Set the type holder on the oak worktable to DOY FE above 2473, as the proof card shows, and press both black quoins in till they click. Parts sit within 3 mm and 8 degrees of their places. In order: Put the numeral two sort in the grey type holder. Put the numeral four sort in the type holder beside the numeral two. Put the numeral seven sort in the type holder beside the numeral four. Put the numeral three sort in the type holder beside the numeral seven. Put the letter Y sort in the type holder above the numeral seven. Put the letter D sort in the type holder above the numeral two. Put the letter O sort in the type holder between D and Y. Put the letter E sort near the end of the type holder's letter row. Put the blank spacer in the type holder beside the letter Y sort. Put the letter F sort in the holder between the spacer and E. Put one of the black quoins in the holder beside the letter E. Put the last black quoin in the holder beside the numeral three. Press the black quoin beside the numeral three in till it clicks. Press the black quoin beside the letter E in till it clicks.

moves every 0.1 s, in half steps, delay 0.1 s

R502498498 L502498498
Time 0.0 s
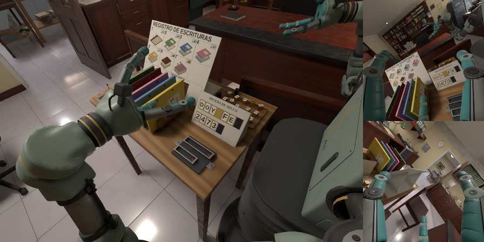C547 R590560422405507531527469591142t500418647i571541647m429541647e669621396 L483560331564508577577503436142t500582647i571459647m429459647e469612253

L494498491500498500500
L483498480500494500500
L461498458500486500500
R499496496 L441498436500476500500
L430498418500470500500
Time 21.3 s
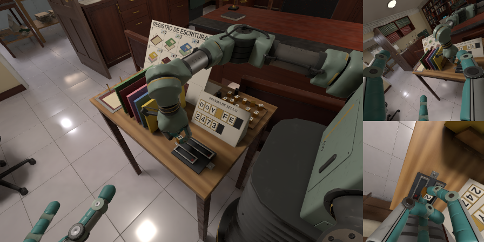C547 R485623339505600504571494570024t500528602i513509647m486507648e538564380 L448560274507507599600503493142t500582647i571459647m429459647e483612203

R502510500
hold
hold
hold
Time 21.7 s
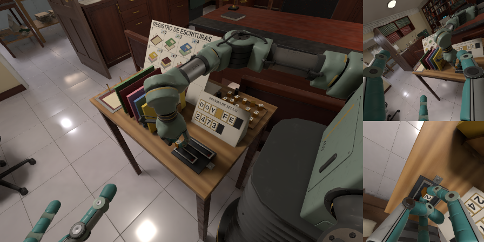C547 R484626339505600505568493573024t500528602i513509647m486507648e538565379 L448560274507507599600503493142t500582647i571459647m429459647e483612203

R504504499500490502500
R506510499501480504500
R506516499497482505500
R506516501495490505500
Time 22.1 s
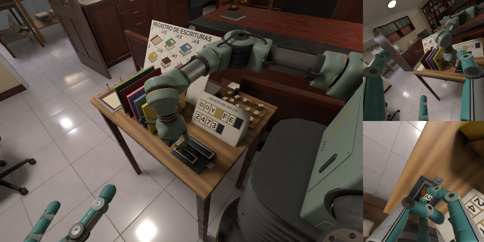C547 R485627339503600505563494577024t500528602i513509647m486507648e538566380 L448560274507507599600503493142t500582647i571459647m429459647e483612203

R504512501495498505500
R504508501
R504504501
R504504501500500500500
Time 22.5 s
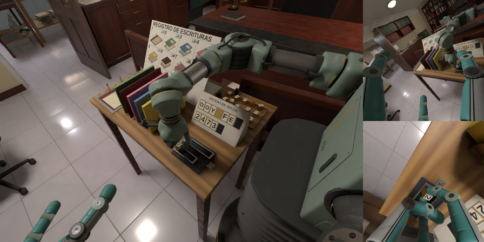C547 R485630339501600503562498579024t500528602i513509647m486507648e539568382 L448560274507507599600503493142t500582647i571459647m429459647e483612203

R502506502505500495500
R500508498510500488500
R495510497518500483500
R495510495520500483500
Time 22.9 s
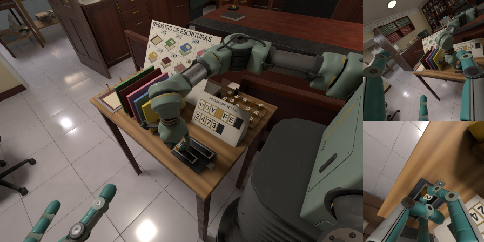C547 R485631339505600506562492578024t500528602i513509647m486507648e537567378 L448560274507507599600503493142t500582647i571459647m429459647e483612203

R495506497
R500502498507500495500
R502498502
hold
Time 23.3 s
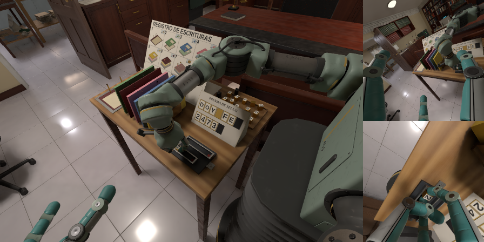C547 R484633339511598514561482577024t500528602i513509647m486508648e534566372 L448560274507507599600503493142t500582647i571459647m429459647e483612203

hold
Rt500500501i503502500m497502500
hold
hold
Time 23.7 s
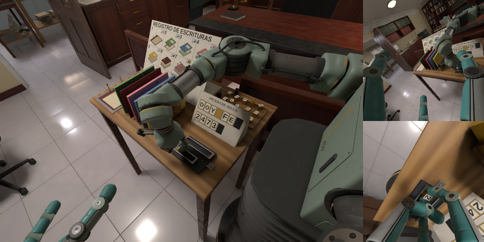C547 R484633339511598514561482577026t500528602i514510647m484508648e534566372 L448560274507507599600503493142t500582647i571459647m429459647e483612203

Rt500500499i503502499m497502499
Ri503501499
Rt500501500i504501500m497502500
Rt500500501i504501500m497502500
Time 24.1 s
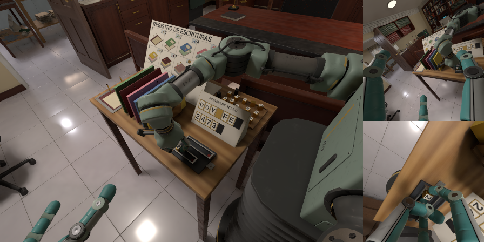C547 R484633339511598514561482577031t500528602i518512646m482510647e534566372 L448560274507507599600503493142t500582647i571459647m429459647e483612203

hold
Ri502500500
Rt500500499
hold
hold
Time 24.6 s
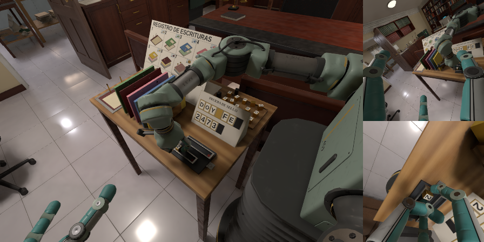C547 R484633339511598514561482577035t500528602i521512647m479512647e534566372 L448560274507507599600503493142t500582647i571459647m429459647e483612203

R504484501t500500501
R508468501t500500501
R531446501499498504500
R557432503500498510500
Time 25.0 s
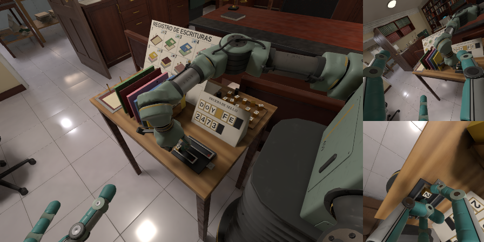C547 R485629339511598514561482578035t500528603i521512647m479512647e535563373 L448560274507507599600503493142t500582647i571459647m429459647e483612203

R583422515498498525500
R595418526497498535500t500500499e574466608
R603418538493512548500
R611418549487536557500
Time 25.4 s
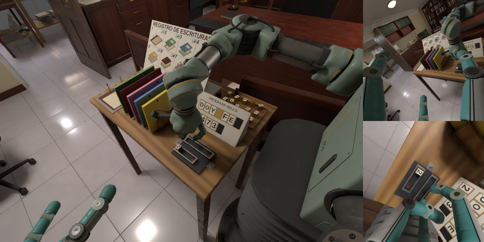C547 R499615342492599513563495578035t500529602i521512647m479512647e547556391 L448560274507507599600503492142t500582647i571459647m429459647e483612203

R619420560477562562500
R624424568471582557500t500500501
R627434575466594542500
R626446583461602520500e624524580
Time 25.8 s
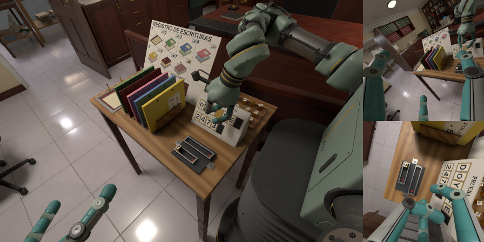C547 R519602353463592508585530544035t500528603i521512647m479512647e569557411 L448560274507507599600503493142t500582647i571459647m429459647e483612203

R625466588456604493500t500500499e620532568
R622492592450604463500t500500499e617550559
R611528590446602440500
R592566581443600424500t500500501
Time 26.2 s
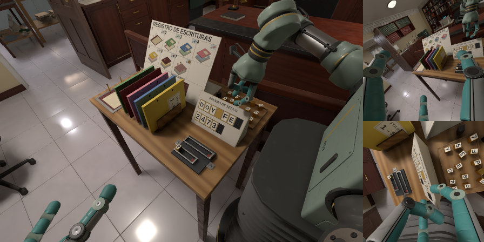C547 R540600368478598501595521478035t500529602i521512647m479512647e590565422 L448560274507507599600503493142t500582647i571459647m429459647e483612203

R569598564445598418500
R543620544453594420500
R526618526465582433500
R514594512481562454500t500500499
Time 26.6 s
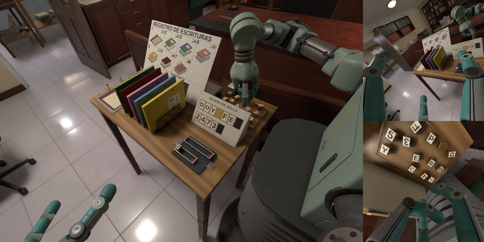C547 R550618377517594472566467432035t500529603i521512647m479512647e599582425 L448560274507507599600503493142t500582647i571459647m429459647e483612203

R509558505492538475500
R504526501498518490500
R504508499
Rt500500501
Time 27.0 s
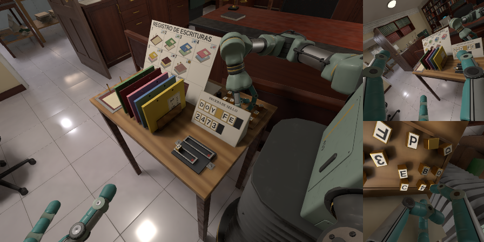C547 R551626377523591465549458423035t500529602i521512647m479512647e601588425 L448560274507507599600503493142t500582647i571459647m429459647e483612203

R502500500500500500500
hold
R502506502t500500499
R500520502500498500500t500500499
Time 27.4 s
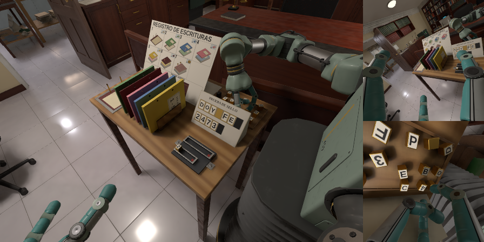C547 R551626377523591465549458423035t500529602i521512647m479512647e601589425 L448560274507507599600503493142t500582647i571459647m429459647e483612203

R500532502
R500536502t500500501
R502528502
R502518502
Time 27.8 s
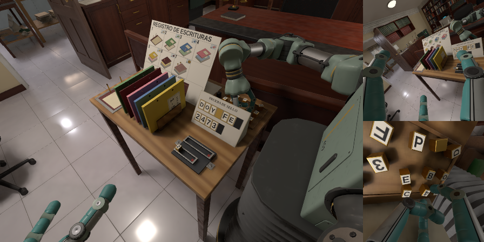C547 R551632377523591465549458424035t500529603i521512647m479512647e601591424 L448560274507507599600503493142t500582647i571459647m429459647e483612203

R502510500
Rt500500499
R502500500
hold
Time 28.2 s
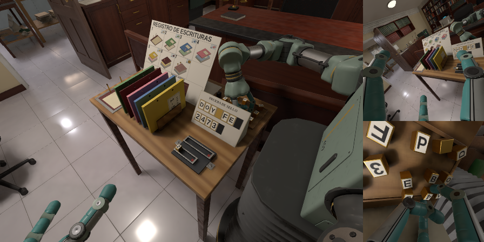C547 R551634377523591465549458424035t500529602i521512647m479512647e601592424 L448560274507507599600503493142t500582647i571459647m429459647e483612203

hold
Rt500500501
Ri497498501m503498501
hold
Rt500500499m504498500
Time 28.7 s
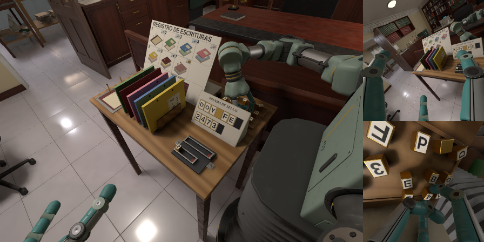C547 R551634377523591465549458424033t500529603i520511648m481511648e601592424 L448560274507507599600503493142t500582647i571459647m429459647e483612203

Rt500499500i496498500m505497499
Ri495498499m505497499
Ri495497499m504498499
Ri494497498m506498498
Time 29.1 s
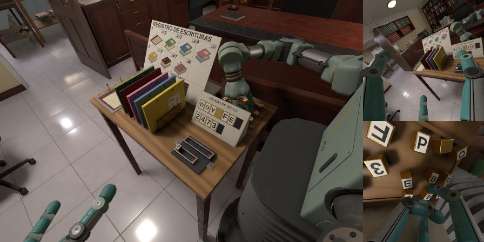C547 R551634377523591465549458424028t500528603i517509648m484508648e601592424 L448560274507507599600503493142t500582647i571459647m429459647e483612203

Ri494497498m507498497
Rt500501499i493498497m508498497
Ri492498497m509499497
hold
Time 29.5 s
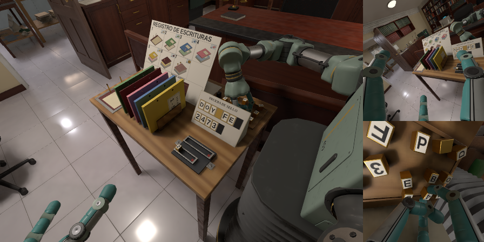C547 R551633377523591465549458424027t500529602i516508647m485508647e601592424 L448560274507507599600503493142t500582647i571459647m429459647e483612203

Ri491499497m509500497
hold
hold
R502480500
R502458500501496504500
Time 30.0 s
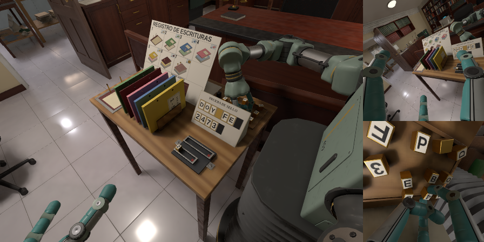C547 R551634377523591465549458424027t500529602i516509648m485508647e601592424 L448560274507507599600503493142t500582647i571459647m429459647e483612203

R499428496501474520500
R494410489506446538500
R489392481515420558500
R484382474527406571500
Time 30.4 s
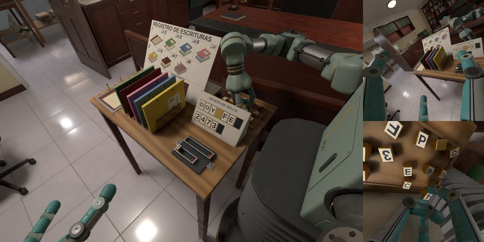C547 R549622377517594470568467434027t500529602i516509648m485508647e600582425 L448560274507507599600503493142t500582647i571459647m429459647e483612203

R479380467538398575500e484406499
R471384460548396573500e470406491
R459394446555392564500
R443408434559390553500
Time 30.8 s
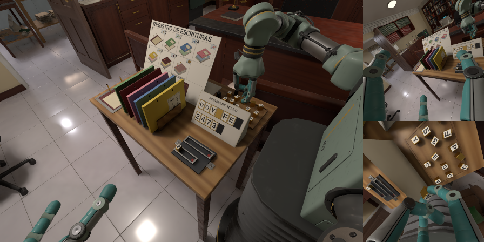C547 R544602372484599495598515486027t500529602i516509648m485508647e595565424 L448560274507507599600503493142t500582647i571459647m429459647e483612203

R424438417559386537500
R408472407556382520500
R400512404551378502500
R399542411547376489500
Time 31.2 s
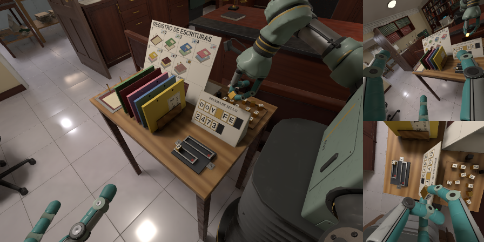C547 R530592358462592508577527558027t500529602i516509648m485508647e577551414 L448560274507507599600503493142t500582647i571459647m429459647e483612203

R399568423545376479500 L504496501
R402584432545378475500
R404596440549378476500e400514421
R405602448551378480500
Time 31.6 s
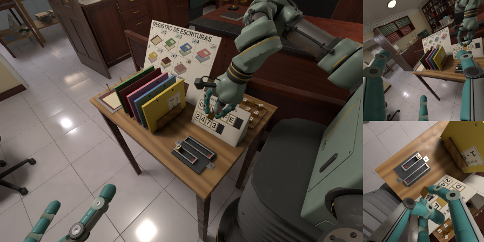C547 R512604344468594508517497599027t500529602i516509648m485508647e558550401 L448560274507507599600503493142t500582647i571459647m429459647e483612203

R409602460554382485500
R416596471555392491500
R436574482544416497500
R458552490532444499500
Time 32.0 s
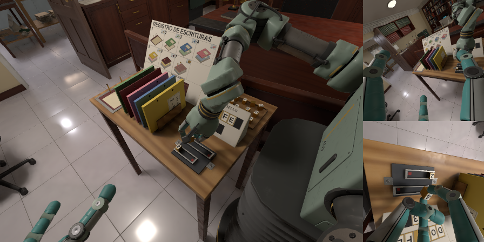C547 R496622337468593517450468580027t500529602i516509648m485508647e545551386 L448560274507507599600503493142t500582647i571459647m429459647e483612203

R479526497516472499500
R492510501506488501500
hold
hold
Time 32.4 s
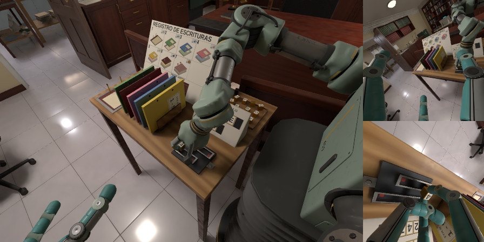C547 R491627336465591521436460566027t500529602i516509648m485508647e543551384 L448560274507507599600503493142t500582647i571459647m429459647e483612203

hold
R506504499496504501500
R508510499494506499500
R508516501492504501500
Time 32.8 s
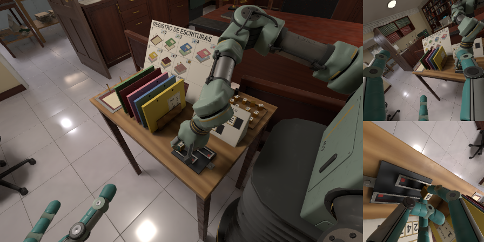C547 R491627336465591520437461567027t500529602i516509648m485508647e543553384 L448560274507507599600503493142t500582647i571459647m429459647e483612203

R507516503491502506500
R505514503
R504508501
R504504501
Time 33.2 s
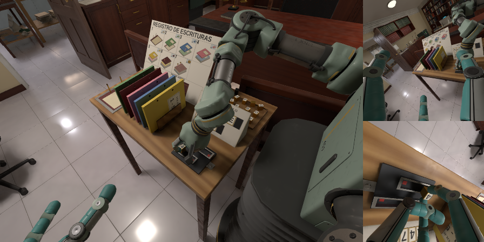C547 R492630336463592516438463570027t500529602i516509648m485508647e544556387 L448560274507507599600503493142t500582647i571459647m429459647e483612203

R504502501502500500500
R502504502505500495500
R498506498512500488500
R495508497516500483500
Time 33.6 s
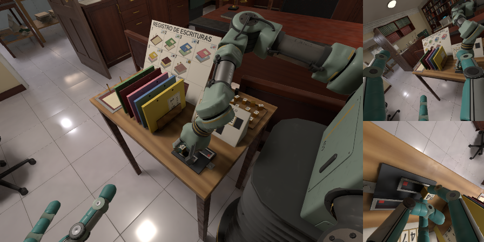C547 R492631337464592518438463569027t500529602i516509648m485508647e543556385 L448560274507507599600503493142t500582647i571459647m429459647e483612203

R495508497518500483500
R498504498514500488500
hold
R502498500
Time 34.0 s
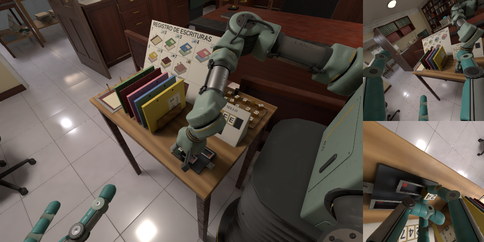C547 R491633336473593526434462565027t500529602i516509648m485509647e539554378 L448560274507507599600503493142t500582647i571459647m429459647e483612203

hold
hold
Ri504502500m497502500
Ri503502500
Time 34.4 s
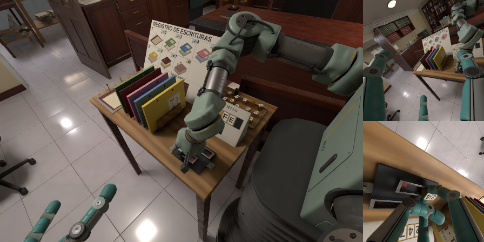C547 R491633336473593527434462565027t500529602i516509648m485509647e539554378 L448560274507507599600503493142t500582647i571459647m429459647e483612203

Rt500500501
Ri503502500m497502500
Ri502501500m497502500
hold
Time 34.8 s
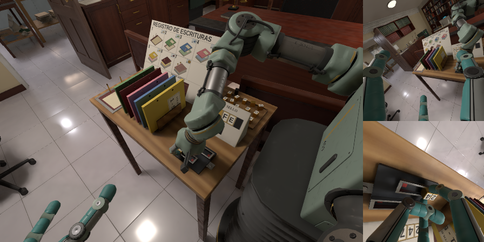C547 R491633336473593527434462565033t500529603i520511648m481511647e539554378 L448560274507507599600503493142t500582647i571459647m429459647e483612203

Ri501501499
Rt500500499m499501499
hold
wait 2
Rt500500501
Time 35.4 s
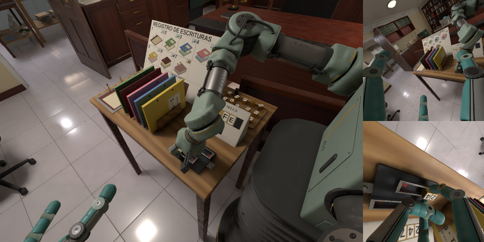C547 R491633336473593527434462565036t500529602i521512647m479512646e539554378 L448560274507507599600503493142t500582647i571459647m429459647e483612203

hold
hold
R504484499t500500499
R505468503t500499500
R512442514498498502500e519472517
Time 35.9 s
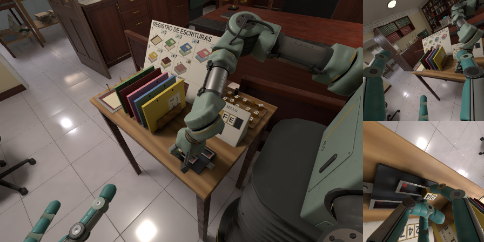C547 R491632336473593527434462565036t500529602i521512647m479512646e540552378 L448560274507507599600503493142t500582647i571459647m429459647e483612203

R525422529498496502500
R542404550497494507500
R556394570493494509500
R568398586492492511500t500500499
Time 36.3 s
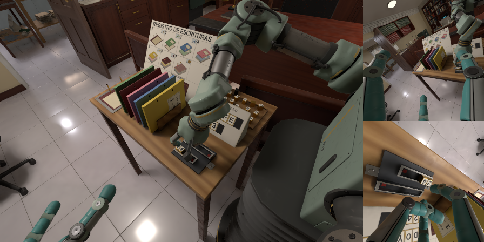C547 R495619342470592525433461564035t500528603i521512647m479512646e549543387 L448560274507507599600503493142t500582647i571459647m429459647e483612203

R578410599490492512500
R584428606491492509500
R588444612493492507500
R591460615497492505500t500500501
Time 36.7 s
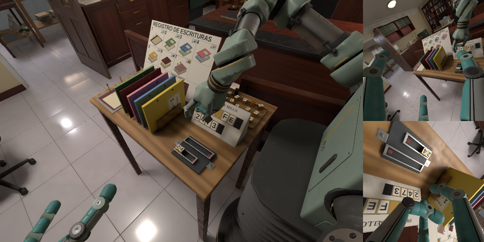C547 R508604359463591518433460563035t500528602i521512647m479512646e573537406 L448560274507507599600503493142t500582647i571459647m429459647e483612203

R591474617498494502500
R594490619502494500500
R591506617506496497500t500500499
R591522615509496493500
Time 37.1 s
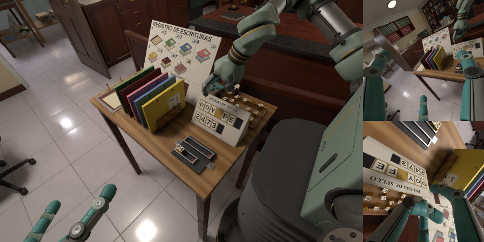C547 R523600379461591516431460560035t500528603i521512647m479512646e601540419 L448560274507507599600503493142t500582647i571459647m429459647e483612203

R589538614511498492500
R584558608513498492500t500500501
R578576599513498492500
R568590584511496494500
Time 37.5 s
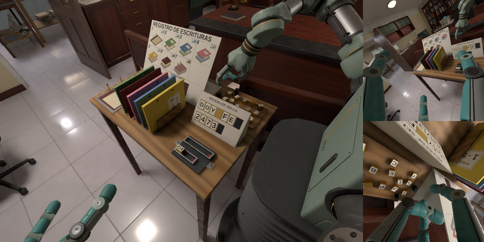C547 R538608399464591521428459556035t500528602i521512647m479512646e621549424 L448560274507507599600503493142t500582647i571459647m429459647e483612203

R558594570508496497500
R540582548t500500499
R525560529504498499500
R512530512
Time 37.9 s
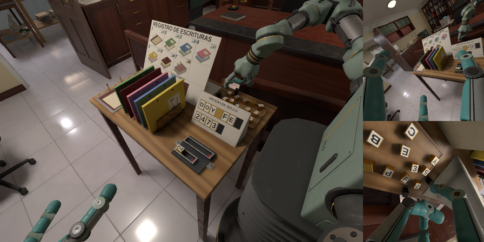C547 R547623410465591523426458553035t500528602i521512647m479512646e631559425 L448560275507507599600503493142t500582647i571459647m429459647e483612203

hold
Rt500500501
hold
hold
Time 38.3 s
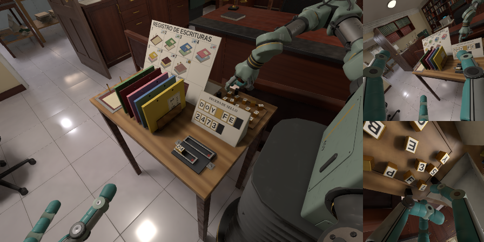C547 R548626412466591525426458552035t500528602i521512647m479512646e632560425 L448560274507507599600503493142t500582647i571459647m429459647e483612203

R502514500500498500500t500500499
R502530500500496500500
R502538500
R502532500t500500501
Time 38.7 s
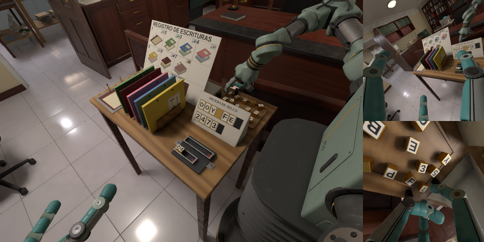C547 R548629411465591524425458551035t500528602i521512647m479512646e631562425 L448560274507507599600503493142t500582647i571459647m429459647e483612203

R502522500
R502514500
hold
Rt500500499
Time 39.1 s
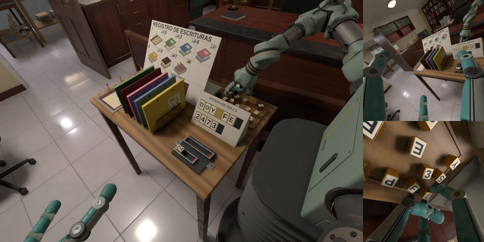C547 R548633411465591524425458551035t500528603i521512647m479512646e631564426 L448560274507507599600503493142t500582647i571459647m429459647e483612203

hold
hold
Ri497499501m503498501
Rt500500501
hold
